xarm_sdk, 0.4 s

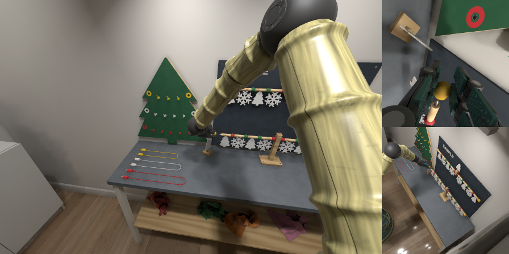R 875 -211 171, 62 -49 -62, 62 -17 76, 23. Base. Head -6 30. Camera 141 -9 654, 86 -9 -50, -10 -99 0
arm.set_servo_cartesian([875.5, -210.6, 171.3, 128.9, 11.5, 60.9])
arm.set_gripper_position(177)
base.move(0.0, 0.0, 0.0)
head.move(-6.0, 30.2)

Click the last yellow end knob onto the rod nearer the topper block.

arm.set_servo_cartesian([872.5, -220.6, 171.7, 128.9, 11.4, 60.9])
arm.set_gripper_position(90)
head.move(-6.1, 30.2)
